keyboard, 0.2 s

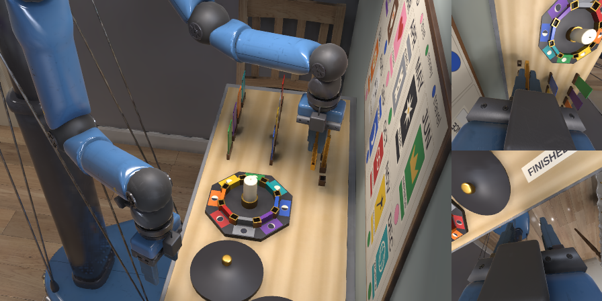R -131 873 587, 0 100 0, -50 0 -87, 54. L 204 811 869, 1 100 0, -94 1 33, 10. Base. Camera 989, 0 69 72, 100 0 0

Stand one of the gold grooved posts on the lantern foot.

L> a39 f10 s33 e7 x10
